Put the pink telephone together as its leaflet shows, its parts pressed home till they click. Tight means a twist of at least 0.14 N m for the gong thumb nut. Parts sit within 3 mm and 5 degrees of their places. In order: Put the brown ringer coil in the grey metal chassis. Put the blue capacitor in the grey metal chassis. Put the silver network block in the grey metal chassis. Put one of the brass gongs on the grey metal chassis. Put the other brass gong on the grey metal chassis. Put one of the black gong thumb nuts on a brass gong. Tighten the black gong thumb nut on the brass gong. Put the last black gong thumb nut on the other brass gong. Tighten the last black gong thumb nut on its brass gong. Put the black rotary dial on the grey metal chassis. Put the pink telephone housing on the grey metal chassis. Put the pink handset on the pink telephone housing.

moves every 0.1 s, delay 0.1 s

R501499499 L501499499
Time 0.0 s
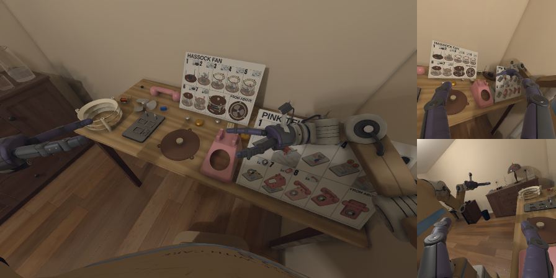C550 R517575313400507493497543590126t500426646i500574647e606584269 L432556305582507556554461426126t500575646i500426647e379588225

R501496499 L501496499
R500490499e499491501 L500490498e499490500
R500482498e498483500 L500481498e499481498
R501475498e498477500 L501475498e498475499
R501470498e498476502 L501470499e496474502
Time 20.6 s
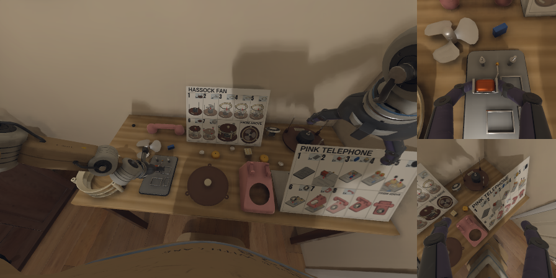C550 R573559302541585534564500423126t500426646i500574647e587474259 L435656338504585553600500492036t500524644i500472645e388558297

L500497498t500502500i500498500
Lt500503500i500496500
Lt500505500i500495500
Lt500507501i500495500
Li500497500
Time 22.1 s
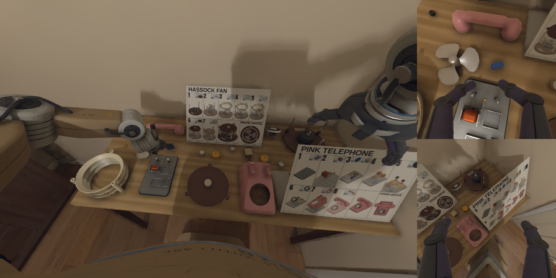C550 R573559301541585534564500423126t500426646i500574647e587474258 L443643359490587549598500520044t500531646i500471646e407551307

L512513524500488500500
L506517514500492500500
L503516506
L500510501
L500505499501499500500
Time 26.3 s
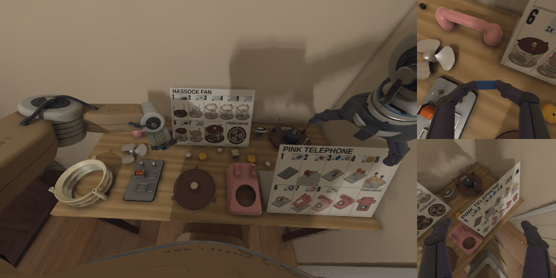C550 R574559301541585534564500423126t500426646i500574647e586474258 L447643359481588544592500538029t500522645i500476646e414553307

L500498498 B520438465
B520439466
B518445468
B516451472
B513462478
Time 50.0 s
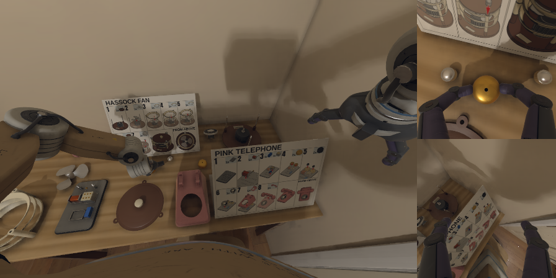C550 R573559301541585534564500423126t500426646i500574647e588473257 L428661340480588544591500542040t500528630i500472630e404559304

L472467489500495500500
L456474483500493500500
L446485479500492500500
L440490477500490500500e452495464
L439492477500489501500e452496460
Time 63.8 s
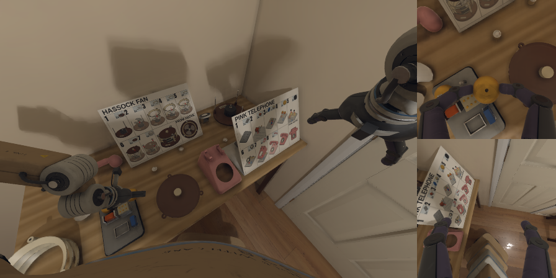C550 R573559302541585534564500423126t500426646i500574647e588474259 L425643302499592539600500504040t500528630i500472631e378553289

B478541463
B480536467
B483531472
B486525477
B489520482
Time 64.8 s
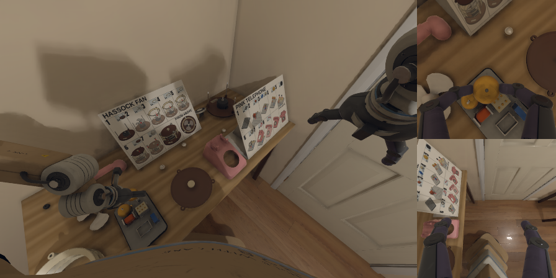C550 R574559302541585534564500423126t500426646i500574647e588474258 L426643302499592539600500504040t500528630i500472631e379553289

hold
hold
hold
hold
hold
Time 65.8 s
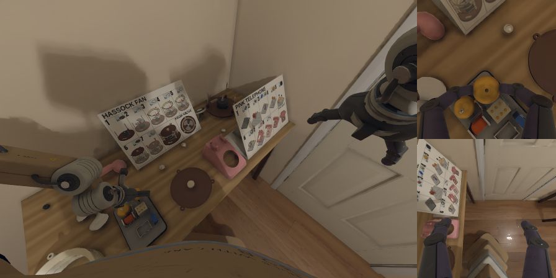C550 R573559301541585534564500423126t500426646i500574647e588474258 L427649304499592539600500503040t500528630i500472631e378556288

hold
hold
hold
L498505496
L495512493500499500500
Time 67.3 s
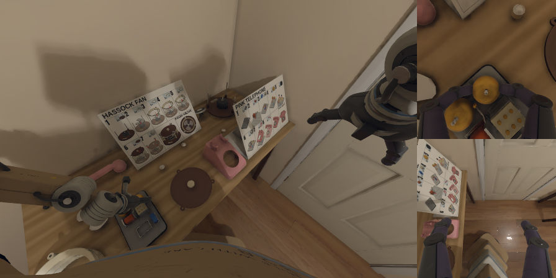C550 R573559301541585534564500423126t500426646i500574647e588474258 L425660302499592539600500504040t500528629i500471631e376562282

hold
Lt500494497i500509497
L500498499t500498499i500503499
Lt500501500i500499500
Lt500503500i500497500
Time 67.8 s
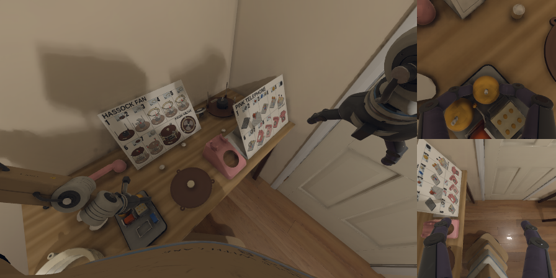C550 R573559302541585534564500423126t500426646i500574647e588474258 L425660302499592539600500504041t500528629i500471631e375562282

Lt500504501i500496501
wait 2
Li500499500
Li500500499
L500499498t500501500
hold
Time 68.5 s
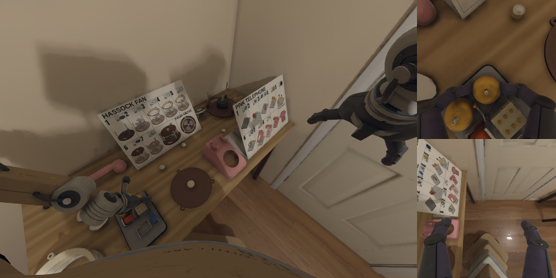C550 R573559301541585534564500423126t500426646i500574647e588474258 L425660302499592539600500504049t500532630i500467631e375562282

hold
hold
L501490499
L501481499
L501475499
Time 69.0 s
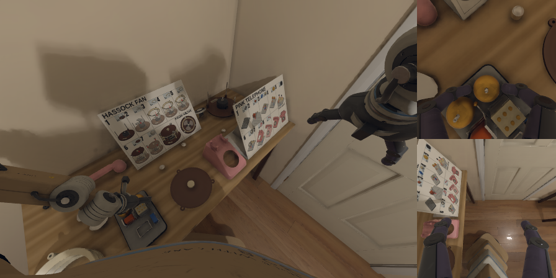C550 R573559301541585534564500423126t500426646i500574647e588474258 L425657302499592539600500504049t500533630i500467631e375561281

L500477499
L500484500
hold
hold
L500500499500500501500
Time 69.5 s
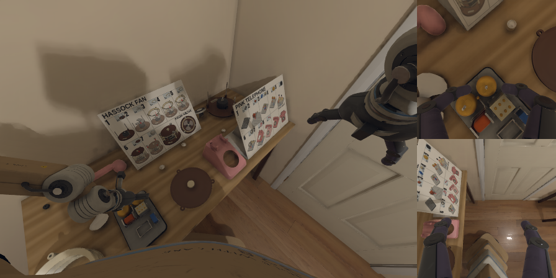C550 R573559301541585534564500423126t500426646i500574647e588474258 L425650302499592539600500504049t500533630i500467631e374557283

hold
hold
Lt500500501i500500501
Lt500505506i500495506
Lt500517514i500483514
Lt500532515i500469515
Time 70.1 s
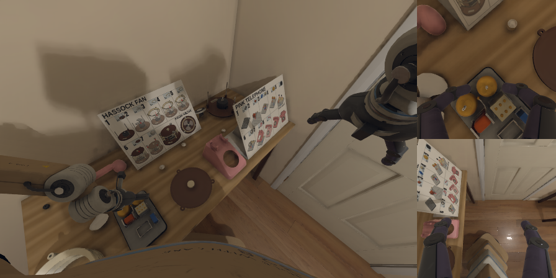C550 R573559301541585534564500423126t500426646i500574647e588474258 L425650302498592539600500504055t500536634i500464634e375557284

Lt500533510i500466510
Lt500523503i500476503
Lt500512499
hold
hold
L489497498499494500500t500495500i500506500
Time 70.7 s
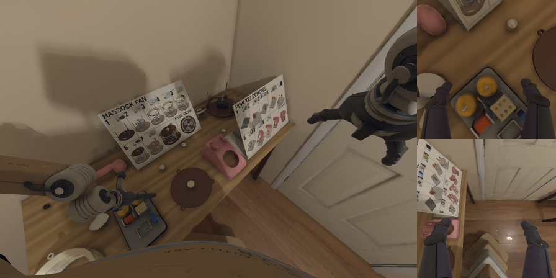C550 R573559301541585534564500423126t500426646i500574647e588474258 L425650302498592539600500504126t500574646i500426647e375557284

L476496497498487500500t500487500i500512500
L464494497497477499500
L456494496497469499500t500490499i500510499
L453493496496463499500t500494499i500510499e492484495
L453493497495459498500t500495500i500511500
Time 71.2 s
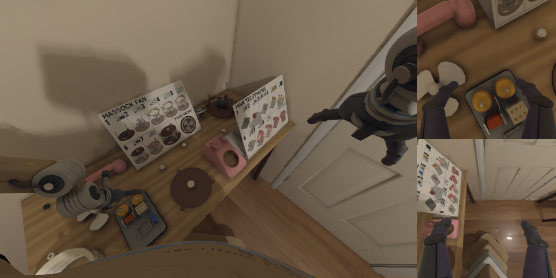C550 R573559301541585534564500423126t500426646i500574647e588474258 L411648301489593534595499533106t500561646i500439647e370553279

L456494498495459497500t500495500i500512500
L458494498496459497500t500494500i500512500
L460494497496459497500t500492500i500512500
L462494497497459496500t500492500i500512500
L463494498498458495500t500492500i500512500
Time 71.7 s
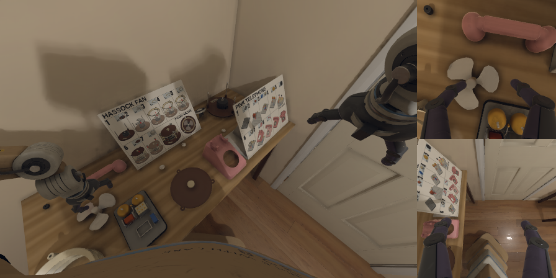C550 R573559301541585534564500423126t500426646i500574647e588474258 L388646300477596513549500587079t500552646i500456647e365546272

L463494498499459495500t500492500i500512500
L463494497500460495500t500492500i500512500
L462493497501459495500t500491500i500505500
L462493496501459496500t500488500i500505500
L462494496502459496500t500488500i500504500
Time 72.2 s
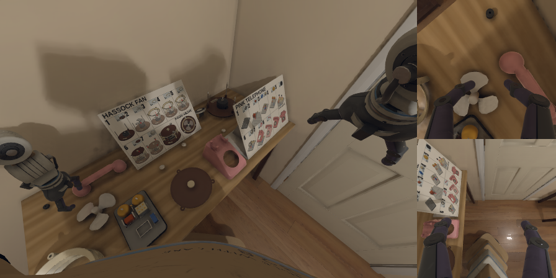C550 R573559301541585534564500423126t500426646i500574647e588474258 L369644298484599496477500597051t500539646i500472647e361543263

L462494496503460496500t500492500i500501500
L460494496504460496500t500498499i500508498
L458494497504460497500t500496500i500501500
L455496496504460498500t500496499i500507498
L456503495504463499500t500491498i500511497
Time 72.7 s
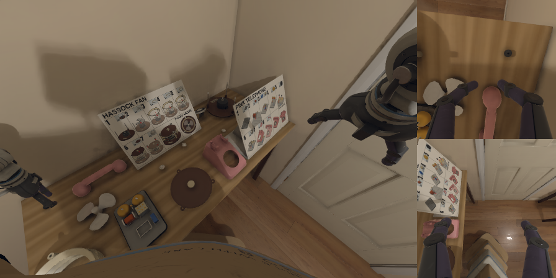C550 R574559302541585534564500423126t500426646i500574647e588474258 L348642297496600493418501557034t500528645i500478646e359542258

L459510496505467499500t500499500i500501500
L471517496504474500500t500501501i500495501
L482521497503481501500
L493519498502488501500
L498514499501494501500i500497501
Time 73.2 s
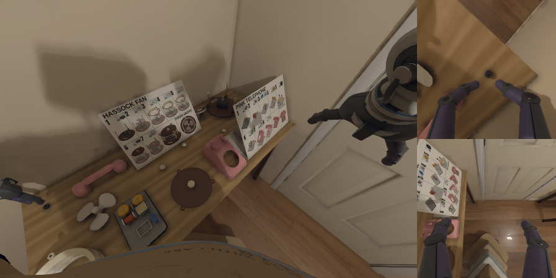C550 R574559302541585534564500423126t500426646i500574647e589474258 L331648296501600499400501507030t500525646i500478646e361547262

L500507499501498501500
hold
hold
hold
hold
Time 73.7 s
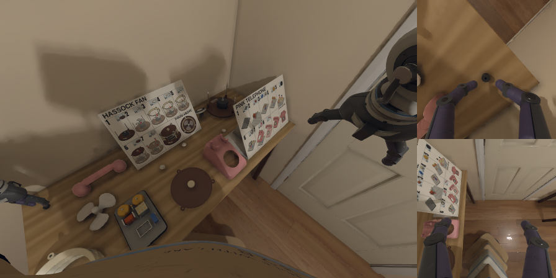C550 R574559301541585534564500423126t500426646i500574647e588474258 L330653296500600500400500501033t500525646i500475647e362549264

hold
L502497499
hold
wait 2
L501506499
L501513499
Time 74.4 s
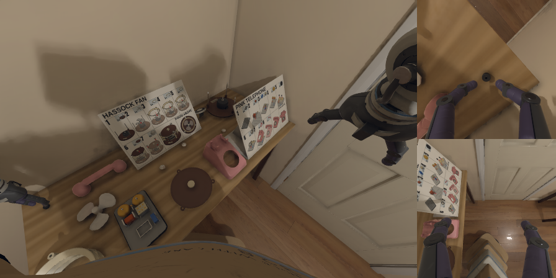C550 R574559302541585534564500423126t500426646i500574647e588474258 L330653296500600500400500501033t500525646i500475647e362549263

L501516500
L501513499t500495500i500506500
L501510499t500489500i500512500
L501506499t500489500i500512500
Lt500497499i500506498
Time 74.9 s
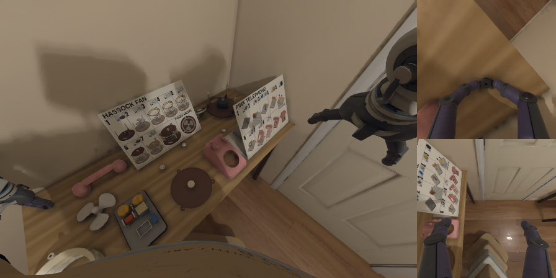C550 R574559301541585534564500423126t500426646i500574647e588474258 L330660296501600500400501501019t500518646i500482647e365555267

Lt500493497i500513495
Lt500487494i500520491
Lt500486494i500521491
L502498498
L504489498500498500500
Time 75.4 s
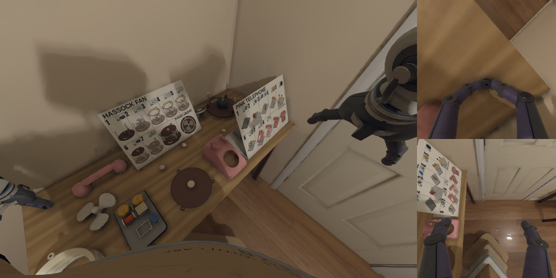C550 R573559302541585534564500423126t500426646i500574647e588474258 L330661296500600500400500501013t500516645i500486646e365556267

L508480498500496500500
L522478497500489500500
L539482496500482500500
L552485496500474500500
L560487496500468499500
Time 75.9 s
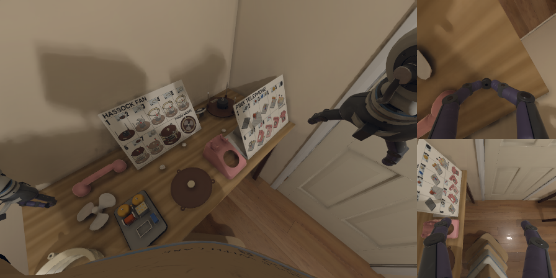C550 R574559301541585534564500423126t500426646i500574647e589474258 L341653295499600500402499482013t500516645i500486646e360547259

L561489496500463499500
L560490495500461499500
L557490495500461499500
L556490495500461498500
L558490496500460498500
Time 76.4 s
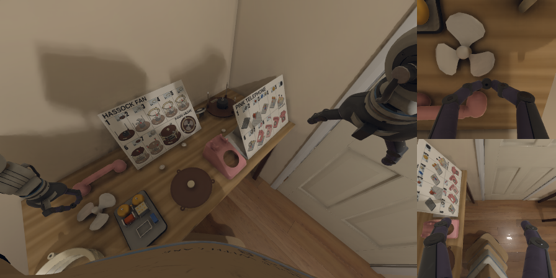C550 R574559302541585534564500423126t500426646i500574647e588474258 L371648293499600500433500425013t500516645i500486646e358542254

L559490495500460499500
L558490496500462499500
L556491496499465499500e511512530
L550492496499471499500e514511533
L544493497500477500500
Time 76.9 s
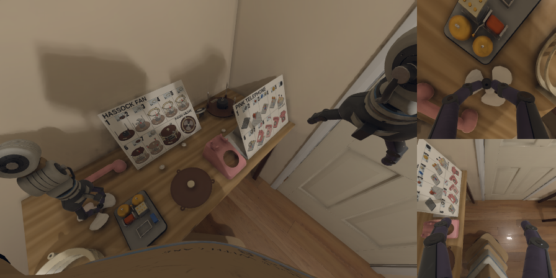C550 R573559302541585534564500423126t500426646i500574647e588474258 L400644292500600500493500400013t500516645i500486646e361547263

L536499496500483500500
L529503497500487500500
L517507497
L507509498500497500500
L502506499
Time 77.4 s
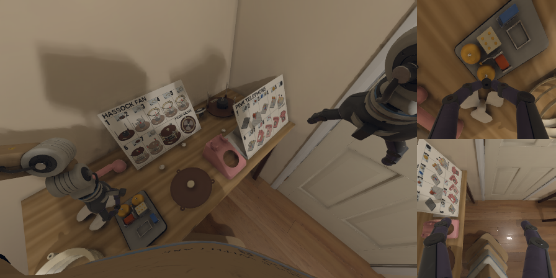C550 R573559301541585534564500423126t500426646i500574647e588474258 L413645291500600500516500401013t500516645i500486646e368553275

L501501499500499499500
hold
hold
L501502500
L501506501
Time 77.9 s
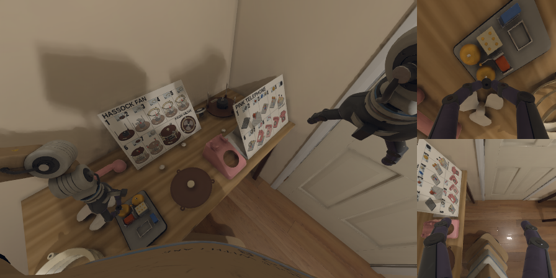C550 R573559301541585534564500423126t500426646i500574647e588474258 L414646291500600500517500401013t500516645i500486646e368554275

L501507500
L501506499
L500506499
L501506499
hold
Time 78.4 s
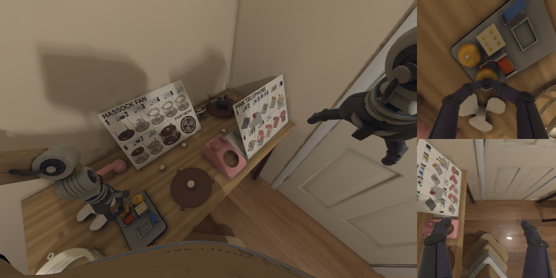C550 R573559301541585534564500423126t500426646i500574647e588474258 L414651291501600500517500401013t500516645i500486646e369556275

hold
hold
L501499500500522500500
L501499499500545501500
L501499499500557501500
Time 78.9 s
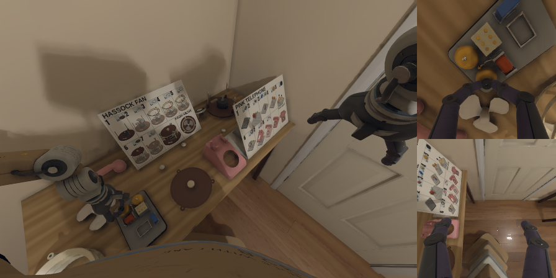C550 R573559302541585534564500423126t500426646i500574647e588474258 L414651291500600500497500400013t500516645i500486646e369556276

L501499499500557500500
L501499499500556500500e501497503
L501499498500558500500
L501499498500557500500
L501499498500557500500
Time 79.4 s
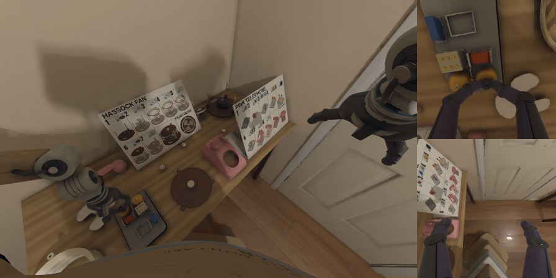C550 R573559301541585534564500423126t500426646i500574647e588474258 L414651291500600500414500449013t500516645i500486646e369555276

L501499498500557500500
L501499498500556501500
L501500497500557501500e502499504
L500499497500557500500
L500499498500556500500
